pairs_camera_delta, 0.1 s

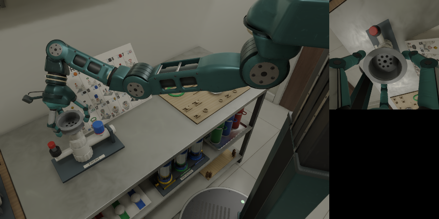R -336 43 804, 2 76 65, 27 -63 73, 95, tips 0 -57 152, 47 27 152, -49 28 153. Base. Camera 783, -2 -73 -68

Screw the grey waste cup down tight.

position x=+0 y=+0 z=+0 rotation rx=+0.1 ry=+0.0 rz=+0.0 grip=+17 thumb thumb_x=+0 thumb_y=-6 thumb_z=-1 index index_x=+7 index_y=+4 index_z=+0 middle middle_x=-7 middle_y=+4 middle_z=+0 | base forward=+0 left=+0 turn_left=+0.0
